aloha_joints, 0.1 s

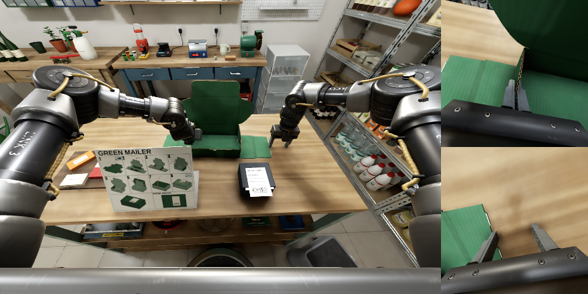R joints 99 26 -124 75 -61 13 -37, 623 -292 873, 5 -1 -100, -4 -100 1, 70. L joints 97 17 -121 94 -50 -30 -18, 658 136 891, 60 -2 -80, -4 -100 0, 2. Torso joints 727. Base. Head 0 49. Camera 127 -2 1420, 66 0 -75, 0 -100 0
[1.699, 0.288, -2.115, 1.643, -0.872, -0.529, -0.314, 0.02, 1.727, 0.446, -2.162, 1.310, -1.071, 0.220, -0.641, 0.63, 0.727, 0.000, 0.000, 0.000, 0.000, 0.848]

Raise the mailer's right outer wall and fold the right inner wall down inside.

[1.695, 0.288, -2.116, 1.635, -0.865, -0.509, -0.329, 0.00, 1.749, 0.448, -2.147, 1.333, -1.082, 0.222, -0.624, 0.65, 0.727, 0.000, 0.000, 0.001, -0.001, 0.847]
